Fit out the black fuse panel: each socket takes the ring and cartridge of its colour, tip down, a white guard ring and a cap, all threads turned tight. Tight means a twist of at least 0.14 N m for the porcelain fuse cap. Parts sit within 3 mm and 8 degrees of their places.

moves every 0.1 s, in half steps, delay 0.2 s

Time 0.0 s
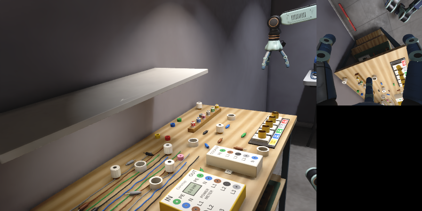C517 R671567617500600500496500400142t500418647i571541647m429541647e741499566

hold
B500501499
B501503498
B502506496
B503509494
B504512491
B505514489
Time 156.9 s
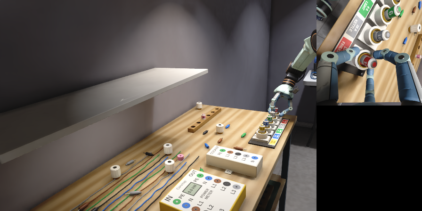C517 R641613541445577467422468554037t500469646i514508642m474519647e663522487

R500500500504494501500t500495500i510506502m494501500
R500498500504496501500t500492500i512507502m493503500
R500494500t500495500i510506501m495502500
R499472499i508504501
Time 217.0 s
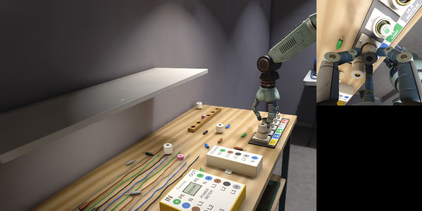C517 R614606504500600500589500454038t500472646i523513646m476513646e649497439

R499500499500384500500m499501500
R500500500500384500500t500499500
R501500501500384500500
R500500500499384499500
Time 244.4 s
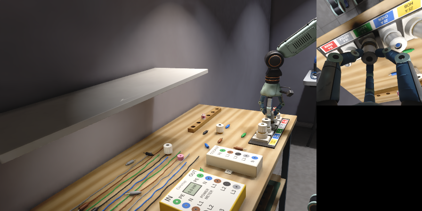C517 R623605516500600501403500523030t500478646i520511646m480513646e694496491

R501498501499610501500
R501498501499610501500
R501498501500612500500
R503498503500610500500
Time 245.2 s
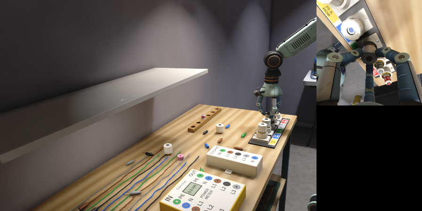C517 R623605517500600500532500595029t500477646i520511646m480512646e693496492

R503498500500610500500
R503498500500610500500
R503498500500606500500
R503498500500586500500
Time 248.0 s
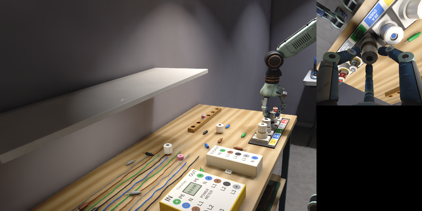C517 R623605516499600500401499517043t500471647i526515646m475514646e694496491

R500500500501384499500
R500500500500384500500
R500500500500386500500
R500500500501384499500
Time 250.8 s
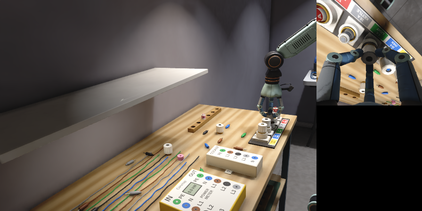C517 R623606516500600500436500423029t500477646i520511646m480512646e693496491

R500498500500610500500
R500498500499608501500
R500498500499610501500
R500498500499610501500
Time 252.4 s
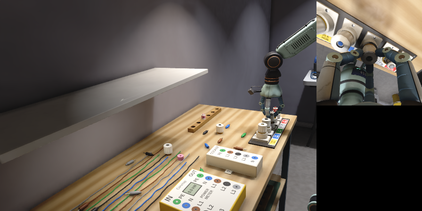C517 R623606516500600499569501572029t500477646i520511646m481512646e693496492

R503498500500594500500
R501498499500574500500i476490487
R501498499500544500500
hold
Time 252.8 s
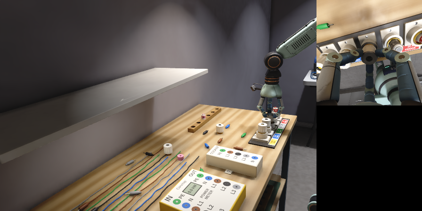C517 R623606517499600500600501500029t500477646i520511646m481512646e693496492

hold
hold
R501498499500496500500t500510496i488494494m512493494
R501498499500492500500t500501500i499500500m501500500
R501498499500490500500t500498500i502501500m498501500
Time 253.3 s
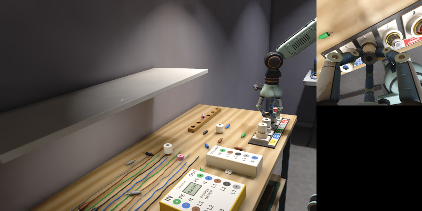C517 R623606517499600500600501494029t500477646i520511646m481512646e693496492

R501498499501484499500t500496500i503502500m497502500
R500500500501446499500i503502500
R500500500500406500500i502501500
R500500500500390500500t500499500m498501500
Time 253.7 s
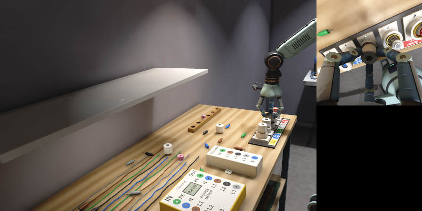C517 R623606516500600500600500507036t500474646i523513646m478513646e693496492

R500500500501386501500t500498500i501501500
R500500500501384501500i501501500m498501500
R501500501503386500500
R500500500501384499500i501500500
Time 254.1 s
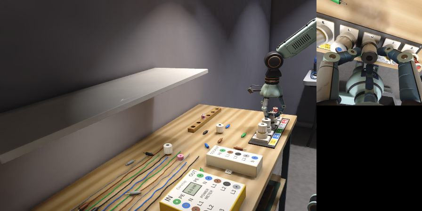C517 R623606516499600500563501578040t500472646i524514646m476515646e693496491

R500500500500384500500
R500500500500384500500
R500500500501384501500
R500500500501384501500
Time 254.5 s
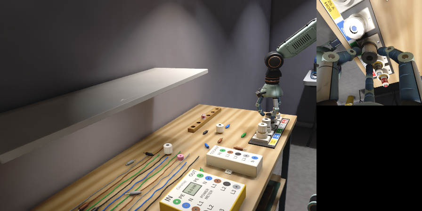C517 R623606517499600500480500598042t500471646i525514646m475515646e693496491

R500500500501386499500
R500500500501384499500
R500500500501384501500
R500500500501384501500
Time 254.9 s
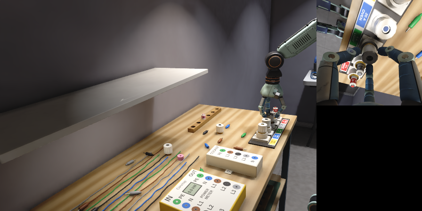C517 R623606516499600500412499548042t500471646i525514646m475515646e693496492

R500500500503384500500
R500500500501384499500
R500500500501384499500
R500500500501386501500
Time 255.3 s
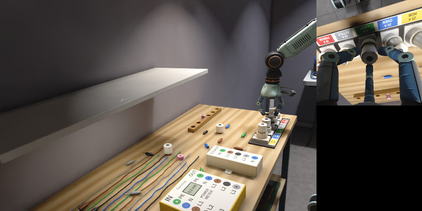C517 R623606516499600499407499464042t500471646i525514646m475515646e693496492

R500500500501384501500
R500500500503384500500
R500500500501384499500
R500500500501386499500
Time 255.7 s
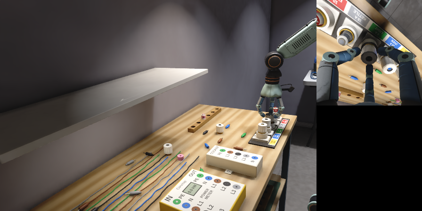C517 R623606516499600499457499410042t500471646i525514646m475515646e693496492

R500500500501384501500
R500500500501384501500
R500500500503392500500
R500500500500434500500
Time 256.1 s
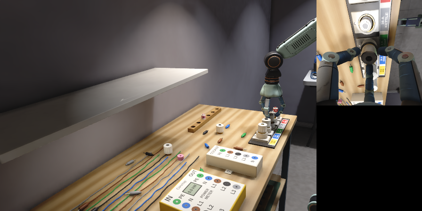C517 R623606516499600499552500414042t500471646i525514646m475515646e693496492

R500500500500478500500
R500500500500496500500
hold
hold
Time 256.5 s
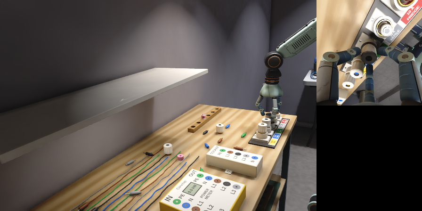C517 R623606517500600500581500442042t500471646i525514646m475515646e693496492

R500500500500504500500t500504500i496498500m503497500
R500500500500508500500
R500500500500508500500t500504500m503498500
R500500500500516500500t500504500i496498500m504498500
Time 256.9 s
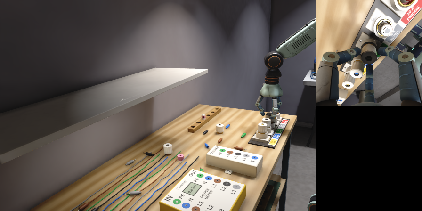C517 R623606516500600499580500441039t500473646i524514646m476514646e693496492

R500500500500550500500t500499500i496498500
R500500500500588500500t500501500i499500500m499500500
R500502500499606499500t500508497i491495496m508495496
R500502500499610499500t500516494i482490491m517489491
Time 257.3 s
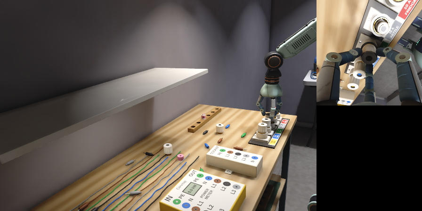C517 R623606517500600500561500421034t500474647i521512647m479513647e693496492

R500500500500610500500t500520491i477487487m523486487
R500498500500610500500
R500498500499610501500i478488487
R500498500499610501500
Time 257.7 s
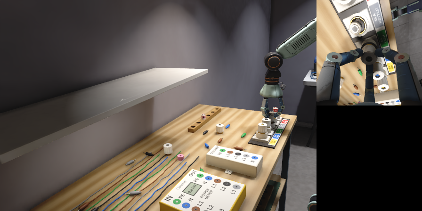C517 R623606516500600500483500401029t500477646i519511646m480512646e693496492

R500498500499608499500
R500498500499610499500
R500498500500612500500
R501498501499610501500
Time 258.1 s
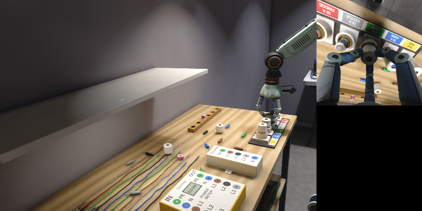C517 R623607516500600499416500446029t500477646i519511646m481513645e693497492

R501498501499610501500
R501498501499610499500
R501498501499612499500
R501498501500610500500
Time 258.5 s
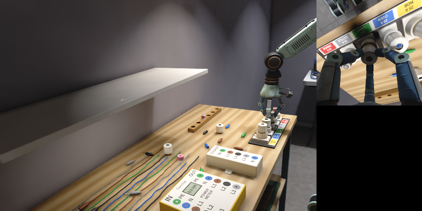C517 R623607516499600499401499515029t500477646i520511646m481513645e693496492

R501498501500610500500
R501498501499610501500
R501498501499612501500i477489487m520485488
R501498499500606500500
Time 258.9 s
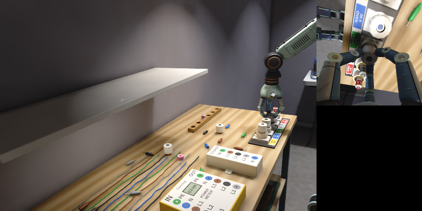C517 R623607517500600499454500589029t500477646i520510646m481513645e693497492

R501498499499588499500
R503498500499570499500
R503498500500554500500
R501498499500542500500
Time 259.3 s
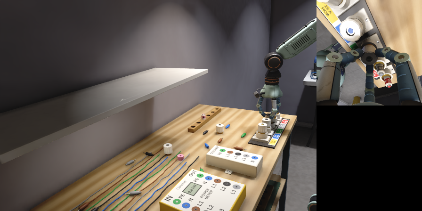C517 R623607517500600499524501597029t500477646i519511646m481512645e692497492

R501498499500540500500
R501498499500540500500
R501498499500538500500
R503498500500538500500
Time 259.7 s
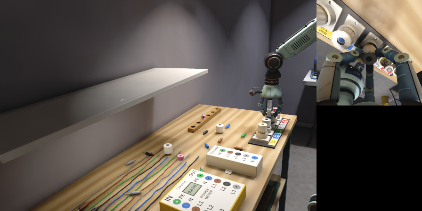C517 R623607517500600500555500583029t500477646i519511646m481512645e692497492

R501498499500540500500
R501498499500540500500
R501498499500540500500
R501498499500540500500i476490487
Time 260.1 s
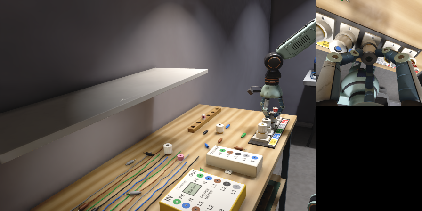C517 R623607517500600500577500564029t500477646i520511646m481513645e692497492

R500498500499538501500
R500498500499538501500
R501498499500540500500
R500498500499538499500i475492487m518483488
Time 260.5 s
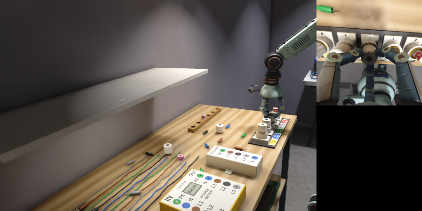C517 R623607517499600500591501542029t500477646i520510646m482513645e693497492

R500498500499530499500
R500498500500520500500
R501498501500514500500
R500500500500494500500i474494487m517481489
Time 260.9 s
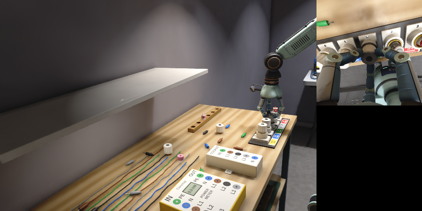C517 R623607516500600499599500515029t500477646i521509646m482514645e692497492

hold
hold
Ri473494486m517481488
hold
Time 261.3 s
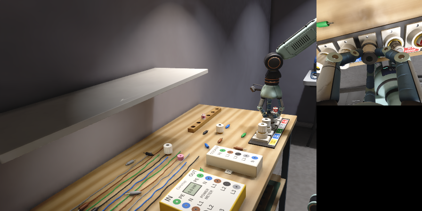C517 R623607516500600500598501518029t500477646i521510646m482514646e692497492

Rt500509496i486496494m509491495
R500500500500498500500t500501500i500499500m501500500
R500500500500494500500t500498500i502501500m498501500
R500500500500494500500t500496500i503502500m496502500
R500498500500496500500t500490500i508506500m491504500
Rt500490500i508507500m490503500
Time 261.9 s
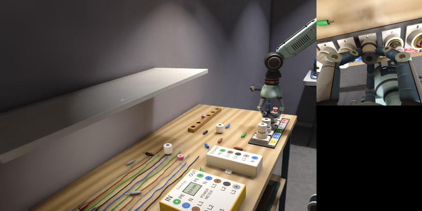C517 R623607516500600500598501521035t500475646i523511646m480515646e692497492

R496482499500496500500t500494500i505505500m493501500
R489458497499492501500
R466452491499480507500
R434468481498460513500
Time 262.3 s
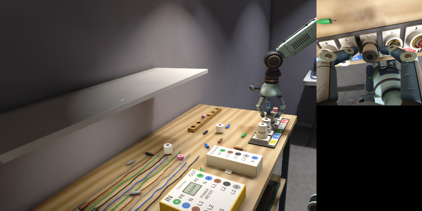C517 R622602516499600499597501525052t500466646i530517646m471518646e694496491

R408488472498446516500m499500500
R400502470500442517500
R397506470500442520500
R397508470501444521500
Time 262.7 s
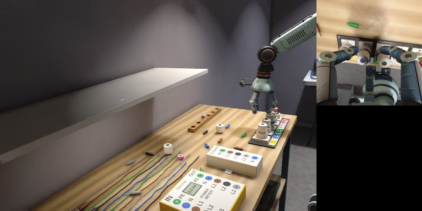C517 R604598511489599497581511557053t500466646i530517646m470518646e687498493

R397508470505446523500
R397508470507446524500
R397508470507446524500
R400508470508448526500
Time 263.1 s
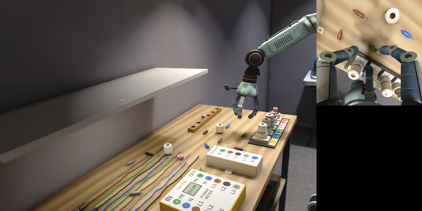C517 R581600504477597493548518586053t500466646i530517646m470518646e674503494

R398508471511450526500
R397508470513450527500
R397508470514452528500
R398508471517454528500
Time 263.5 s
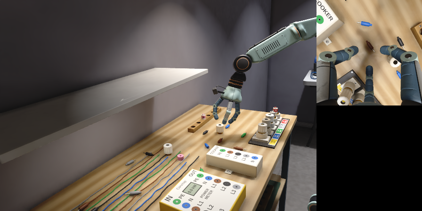C517 R558602497463592488509516598053t500466646i530517646m470518646e662511494

R397508470518454530500
R398508471520456528500
R397508470521458530500
R397508470524460533500
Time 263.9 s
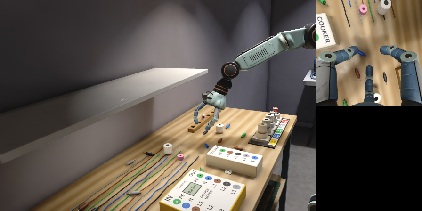C517 R536603491450585485473501596053t500466646i530517646m470518646e649521493

R398510471524462533500
R403512472524466533500
R414518475521474527500
R435522483514484517500
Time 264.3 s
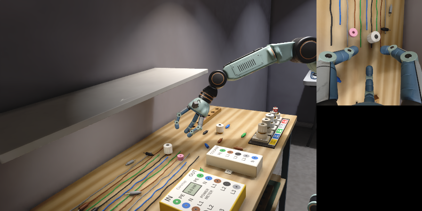C517 R513605484437575483449475582053t500466646i530517646m470518646e637535490

R459518490507490510500
R482508496503496506500
hold
hold
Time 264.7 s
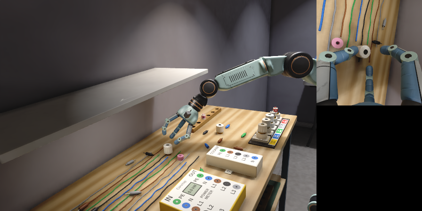C517 R504608482432572483444466576053t500466646i530517646m470518646e631544488

hold
R492514500
R483526497500500503500
R479528496
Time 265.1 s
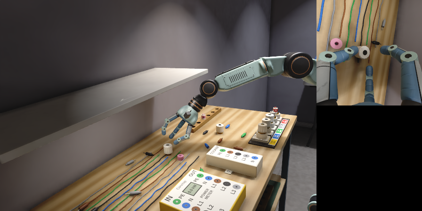C517 R503609482432571483445465576053t500466646i530517646m470518646e631545488

R480522494
R484516496
R492510497
R497504500
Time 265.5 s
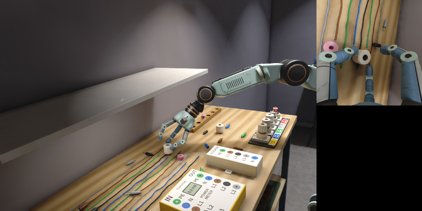C517 R499614481431570483445465576053t500466646i530517646m470518646e627552487

hold
R500500500
hold
Rt500505500i495498500m504497500
Rt500501500i498499500m501499500
Rt500507498i490495497m509495498
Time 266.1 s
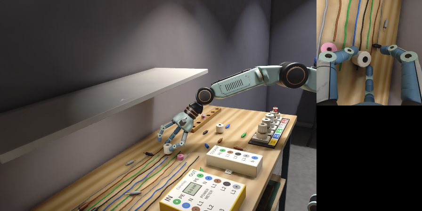C517 R498615481431570483445465576053t500466646i530517646m470517646e627553487

Rt500504500i496498500m503498500
Rm502499501
Rt500497501i499499502m497501501
Rt500502500i498499500m503498500
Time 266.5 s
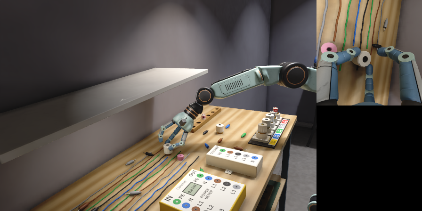C517 R498615481431570483445465576040t500471646i523514645m475515646e627553487

Rt500510497i488493495m513492495
Rt500518493i480488489m522487490
Rt500519492i480488489m523486488
R503494500t500519492m519483489
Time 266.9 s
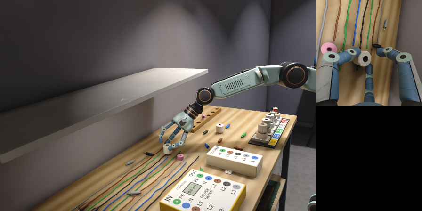C517 R498615481431570483445465576032t500473646i517510644m478515646e627553487

R516472499t500520492i494497498m514479490
R531446497500498500500t500515495i502501503m507479494
R557432498501496499500t500514495i504502504m506479494
R576436503503496494500t500513495i505503503m505479494
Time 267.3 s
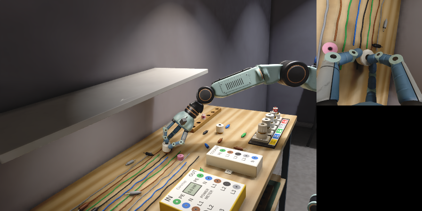C517 R500611480431570483445465576018t500476645i502501636m485518644e630546488

R590448515507490490500t500510496i506503503m502483496
R595462528510484487500t500508497i507504503m500487497
R597474533510480485500t500506498i508505504m501490498
R602480535509476483500
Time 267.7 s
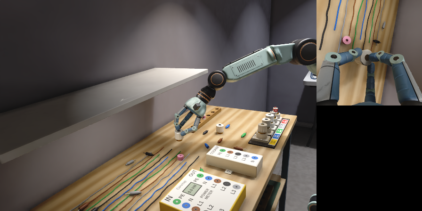C517 R518598482435573482439464571024t500474646i508504640m479515646e644526490

R599484537507474484500t500509497i499500500m510490495
R600486542507474484500t500513495i493496496m515487492
R599490543506474486500i492495496m516487492
R599490543504472487500i495497498m514487493
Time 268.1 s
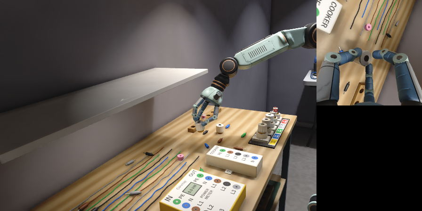C517 R539594489446581476425467557029t500474646i513508643m476514646e657514494

R600488545503474489500t500512496i500499500m511486494
R600488545499474490500t500510496i503502502m508487495
R597488545497476491500t500508497i506503503m505489497
R597490545497478494500t500506498i507504503m503490498
